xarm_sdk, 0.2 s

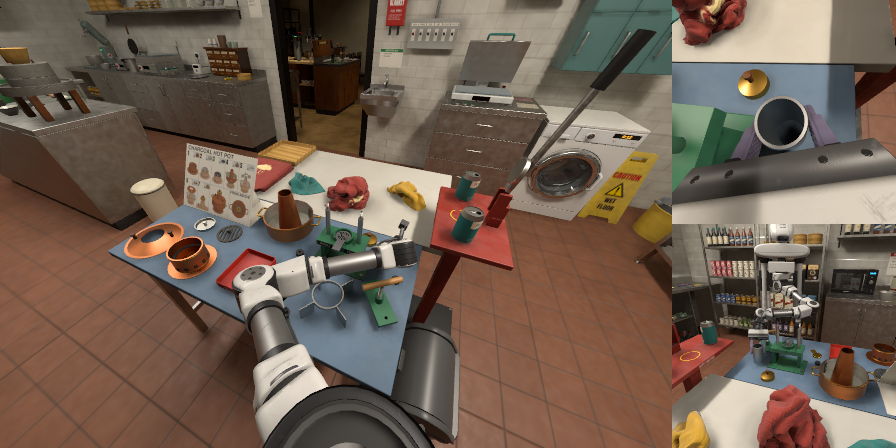R 818 -110 81, 71 1 -71, 2 -100 0, 55. Base. Head 7 41. Camera 254 10 675, 75 9 -66, 12 -99 0
arm.set_servo_cartesian([817.9, -110.4, 81.0, -179.9, -45.1, 0.9])
arm.set_gripper_position(423)
base.move(0.0, 0.0, 0.0)
head.move(7.0, 41.0)

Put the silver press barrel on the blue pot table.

arm.set_servo_cartesian([817.5, -110.7, 76.5, -180.0, -45.2, 0.9])
arm.set_gripper_position(337)
